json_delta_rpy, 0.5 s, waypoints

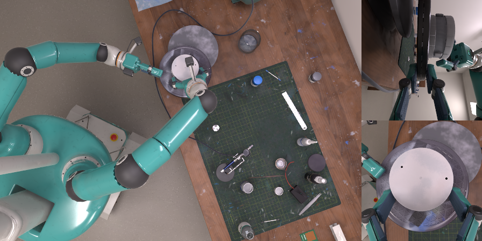R 580 -361 117, 39 41 -83, 72 -70 -1, 92. L 549 -255 73, 9 -100 -1, 0 -1 100, 16. Camera 352 -440 1149, 7 3 -100, 43 -90 0

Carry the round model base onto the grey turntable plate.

{"right": {"position": {"x": 76.9, "y": 26.1, "z": -5.0}, "rotation": {"roll": -0.1, "pitch": -0.1, "yaw": 1.0}, "grip": 0.88}, "left": {"position": {"x": 74.6, "y": 25.1, "z": -5.5}, "rotation": {"roll": -0.2, "pitch": 0.0, "yaw": 1.5}, "grip": 0.00}}
